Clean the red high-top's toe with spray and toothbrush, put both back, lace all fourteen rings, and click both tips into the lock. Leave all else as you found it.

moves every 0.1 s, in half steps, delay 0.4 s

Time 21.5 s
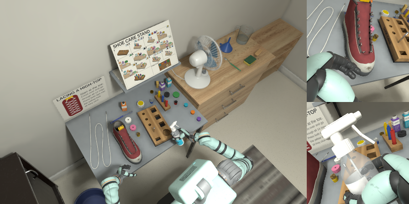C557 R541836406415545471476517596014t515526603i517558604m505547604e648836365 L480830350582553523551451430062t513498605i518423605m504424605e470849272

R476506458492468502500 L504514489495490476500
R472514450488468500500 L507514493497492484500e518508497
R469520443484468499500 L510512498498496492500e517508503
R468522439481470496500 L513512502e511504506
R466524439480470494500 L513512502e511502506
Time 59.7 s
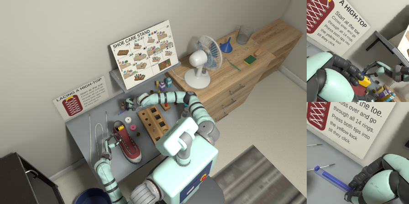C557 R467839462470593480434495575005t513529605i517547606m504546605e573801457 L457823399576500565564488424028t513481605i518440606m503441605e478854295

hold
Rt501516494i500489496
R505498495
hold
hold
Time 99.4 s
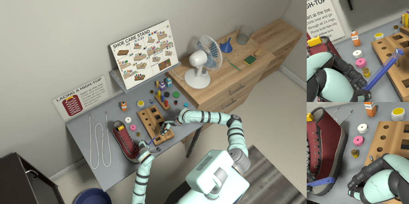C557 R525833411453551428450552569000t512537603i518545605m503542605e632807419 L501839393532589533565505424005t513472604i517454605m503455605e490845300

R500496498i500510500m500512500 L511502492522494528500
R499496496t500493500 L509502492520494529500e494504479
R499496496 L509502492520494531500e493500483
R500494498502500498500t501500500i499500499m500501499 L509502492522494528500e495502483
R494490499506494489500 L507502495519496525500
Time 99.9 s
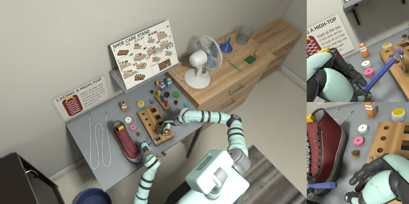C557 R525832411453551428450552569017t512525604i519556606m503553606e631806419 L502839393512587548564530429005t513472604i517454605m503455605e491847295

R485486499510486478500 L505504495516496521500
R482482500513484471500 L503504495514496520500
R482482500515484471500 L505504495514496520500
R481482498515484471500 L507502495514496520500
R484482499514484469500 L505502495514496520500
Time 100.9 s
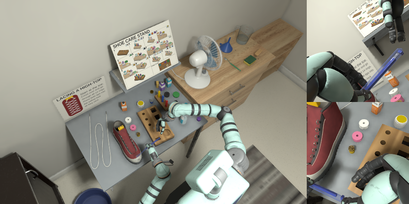C557 R520826412485571431456557569029t513519605i517560605m503560605e612791425 L505838392470563572544576452005t513472604i517454605m503455605e491849287

R477526466515484471500
R477528464515484471500
R479528467513484473500
R488518480509490484500 Lt501481492i500511495
hold
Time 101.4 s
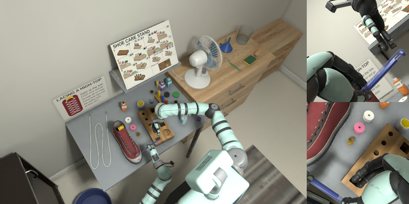C557 R515826409518579442462560570029t513519605i517560605m503560605e592782422 L505838391462554575537583459005t513473604i517454605m504455605e490849286

hold
hold
hold
hold
R508514490494504499500
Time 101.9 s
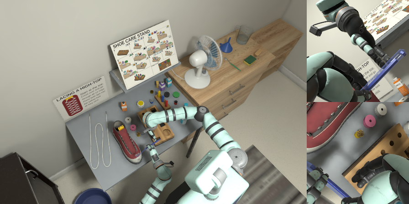C557 R512832403539579452466561572029t513519605i517560605m503560605e578780417 L505838391463554575537583459005t513472604i518455605m504455605e490849286

R515526483488508500500
R515526483492506502500
R511520486 Lt502481493i499510496m500509495
R506510491
R503504495
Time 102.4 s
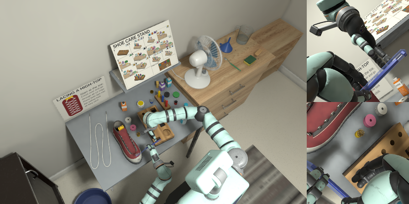C557 R512833402538578450467562571029t513519605i517560605m503560605e578781417 L505838391463554575537583459005t513473604i518455605m504455605e490849286

hold
hold
hold
hold
hold
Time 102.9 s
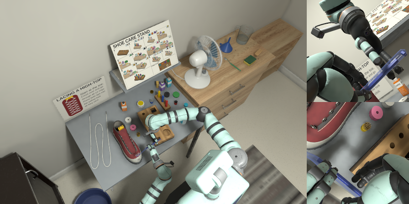C557 R515837399536576446468564570029t513519605i517560605m503560605e581784418 L505838391463554575537583459005t513473604i519455605m505455605e490849286

R502502500
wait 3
Rt500505500i500496500m500496500
hold
Rt500505500i500496500m500496500
Rt500504500i500496500m500496500
Rt500504500i500496500m500496500 Lt503481493
Rt499504500i500496500m500496500
Rt499504500i500496500m500496500
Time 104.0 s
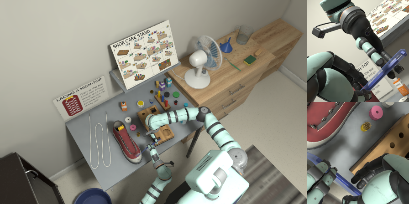C557 R515837399536576446468564569022t513523605i517556605m503557605e581784418 L505838391463554575537583459005t513473604i519455605m505455605e490849286

Rt500505500i500496500m500496500
Rt500505500i500496500m500496500
Rt500505500i500496500m500495500
Rt500501499i500499500m501500500
Rt501508497i500496498m501498499
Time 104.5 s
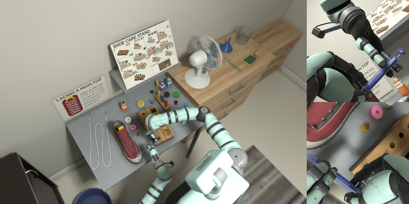C557 R515837399536576446468564569011t513528605i517551605m503551605e581784418 L505838391463554575537583459005t515473604i519454605m505455605e490849286

Rt502516493i500492496m501496497
Rt502519492i500489495m500494497
hold
Rt502517493i499489496
hold
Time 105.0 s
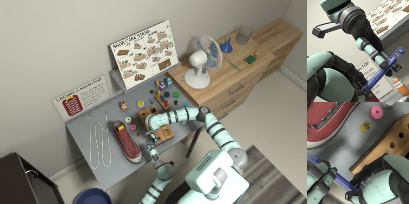C557 R515837399536576446468564569006t513531604i517549605m504549605e581784418 L505838391463554575537583459005t515473604i519454605m505455605e490849286

hold
R508522486500500502500e506520501 L508522488502500502500
R516542477503500504500 L516544479505500503500
R519546472505500503500 L517550474505500505500
R517546474505500503500 L516548477505500503500
R508542490 L506544491502500502500
R497536505502500502500 L497536505e497498507
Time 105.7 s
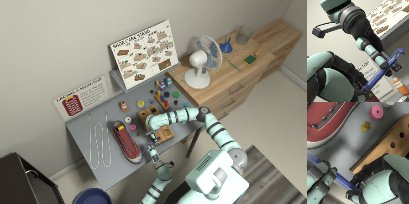C557 R515839398536576446468564570004t513532604i518548605m503549605e581786418 L506840390462553576537584459005t515473604i519454605m505455605e491850285

R491534514 L491534514e494496513
R489532516 L489530516e497496515
R490522512 L491522514
R493514507 L493514507
L498506502
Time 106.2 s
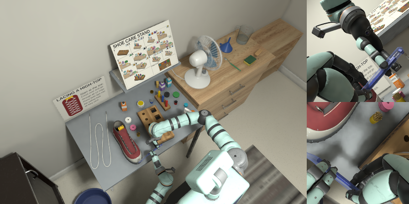C557 R518850395534579449466561572004t513532604i518548605m503549605e584793418 L508852387461550577534586462005t515473604i519454605m505455605e493851281

hold
hold
R500502500 L500502502
L498504500502500502500
R493502493 L491502496
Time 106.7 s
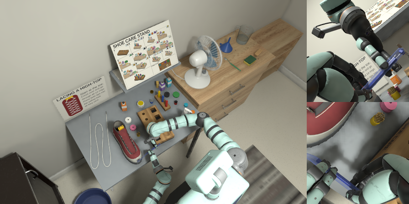C557 R515856398534579449466561572004t513532604i518548605m503549605e582797416 L506857390461550577535586462005t515473604i519454605m505455605e493851283

R488502488 L486502491
R497500494 L496500499
R512498508 L512500510
R519498515 L519500515
R519500513 L519500515
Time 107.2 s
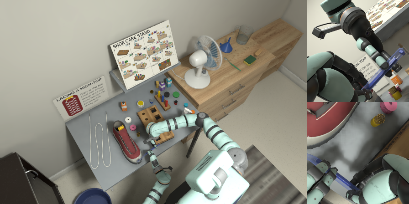C557 R514856398534579449466561572004t513532604i518548605m503549605e581797416 L504857389461549578534586462005t515473604i519454605m505455605e492851282

R506502501 L505502503
R491504485 L489506488
R482506479 L482508481500500500500
R484506481 L484506483
R499502494 L499504496
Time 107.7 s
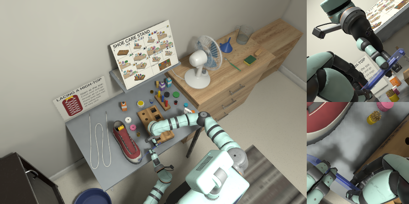C557 R517855400534579449466561572004t513532604i518548605m503549605e583796417 L507856392461549578534586462005t515473604i519454605m505455605e494851284

R514500508t503516494m500493497 L514502509e503500518
R521500514 L521500516e507500523
R519498515 L517498515
R502498502 L503500504
R488500488 L486502491
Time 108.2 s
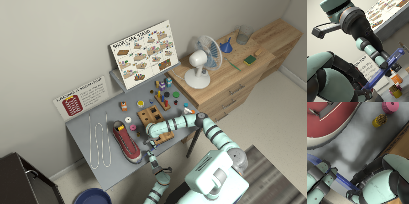C557 R514856397534579449466561572004t513532604i518548605m503549605e581797416 L505857389461549578534586462005t515473604i519454605m505456605e493851281

R480502483 L479502486
R483502485 L481502487t500481493i498511495m499507496
R497500496 L495500497
R512498508 L512498510
R521498514 L520500517
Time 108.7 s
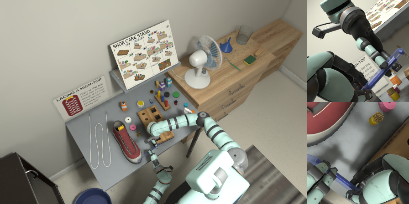C557 R515856399534579449466561572004t513532604i518548605m503549605e582796417 L506857390461550577534586462005t515473604i519454605m505456605e493851283

R519500513e518504507 L519502513
R504502501 L504504501
R491504487 L488506488
R484506481 L482506481
R484506483 L484506483e484494489
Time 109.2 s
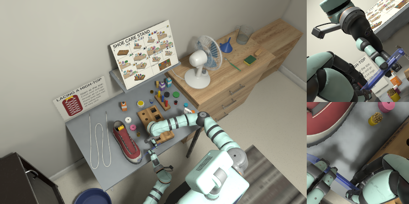C557 R516855400534579449466561572004t513532604i518548605m503549605e583796417 L507856391461549578534586462005t514472604i518454605m503455605e494851284

R499504494 L497504496
R516500507 L514502509
R521498514 L521500514
R519498515 L517500515
R503500504 L503500504
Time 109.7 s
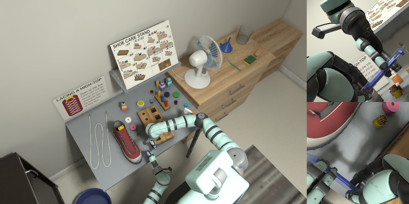C557 R513856397534579449466561572004t513532604i518548605m503549605e580797416 L504857389461549578534586462005t514472604i518454605m503455605e492851281

R488500488 L486502491
R480500481 L479502484
R481500485 L481502485
R497500496 L496500499
R514500509 L512498510
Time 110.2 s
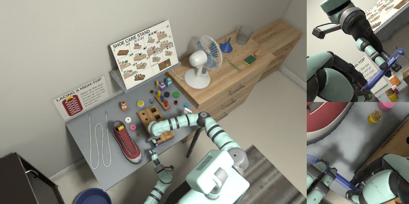C557 R516856399534579449466561572004t513532604i518548605m503549605e583797417 L507857391461550577534586462005t514472604i518454605m503455605e494851284

R521500516 L520500517e507500523
R519500513 L519500515
R504502501 L504502501
R491504485 L489506488
R484504479 L482506481
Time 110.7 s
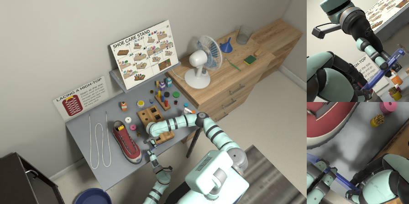C557 R515855399534579449466561572004t513532604i518548605m503549605e582797416 L505857390461549578534586462005t514472604i518454605m503455605e493851282

R484504483 L484506483
R499504496 L497506496
R516502507 L514502509
R521500514 L521500514
R519498515 L517498515
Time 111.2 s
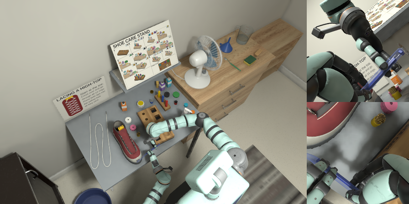C557 R514856397534579449466561572004t513532604i518548605m503549605e581797416 L505857389461550578534586462005t514472604i518454605m503455605e492851282

R503498504 L503500504
R489498488 L488500490
R494494481 L493494483
R506486480 L504488481e492498491
R513482481 L513484481e495498493
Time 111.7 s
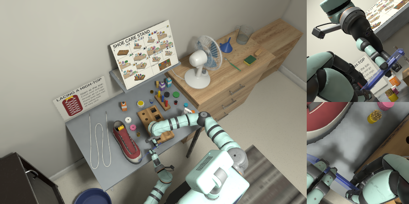C557 R517856400534579449466561572004t513532604i518548605m503549605e584797417 L508857392461549577534586462005t514472604i518454605m503455605e495852284

R515484483 L513484483e498500492
R510492490 L508490490e499500496
L503498495
hold
hold
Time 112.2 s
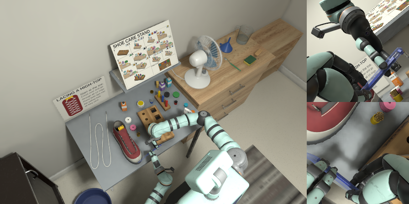C557 R517852395534579449466560572004t513532604i518548605m503549605e583795418 L508854387461550577534586462005t514472604i518454605m503455605e493851281

R495478507 L495480507
R491456514 L491458514
R489452516 L489450516
R489456516 L489454514e486490523
R494472509 L493472507e487492519
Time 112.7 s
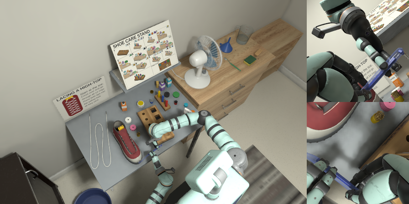C557 R518851395534579449466561572004t513532604i518548605m503549605e584794418 L508852387461550577534586462005t514472604i518454605m503455605e493851280

hold
hold
R502500498
Rt501512495i499491496m501495497
Rt500504499i500497499m500498499
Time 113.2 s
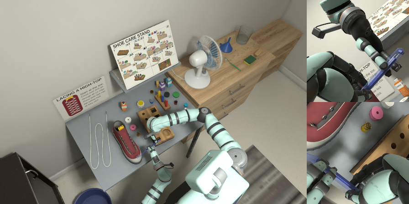C557 R515840399534579449466561572004t513532604i518548605m503549605e582786418 L505842390461550577534586462005t514472604i518454605m503455605e491850285

Rt500499500i500501500m500501500 L500502500
Rt500499500i500502500m500502500
Rt500499500i500502500m500502500
Rt500498500i500502500m500503500
Rt500494500i500506500m500505500
Rt500490500i500509500m500509500 Lt500481493m501507497
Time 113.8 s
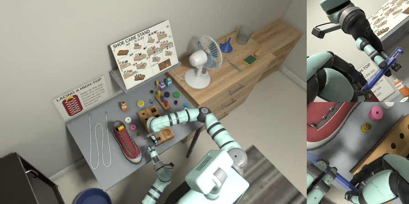C557 R515840399534579449466561572007t513530605i518549605m503549605e582786418 L505842390461549578534586462005t514472604i518454605m503455605e490850285

Rm500507500
hold
hold
hold
hold
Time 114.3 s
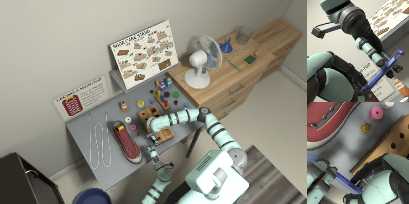C557 R515840399534579449466561572022t513523605i518557605m503557605e582786418 L505842391461549578534586462005t513472604i518454605m503455605e490850285

hold
R500498502
R492478514
R485460525500502502500 L502500498500500498500
R495462527498504509500e511488506 L500498498501502494500
R511474526493508516500e540504517 L498496498502502487500
R525484526490514524500e561512523 L498492498501504484500
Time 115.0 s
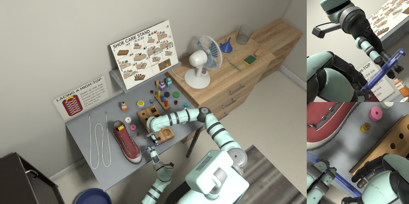C557 R515839400534579449466561572028t513519605i518560605m503560605e582786418 L505842391461549578534586462005t513472604i518454605m504455605e490850285

R535490524489516529500e584518524 L497490496500506480500
R539492523488516531500e587524520 L495490497502504477500
R534494520485518529500 L495490497504504477500
R520492508487516529500 L493488497503506473500
R506492499489514527500 L489484496502508467500
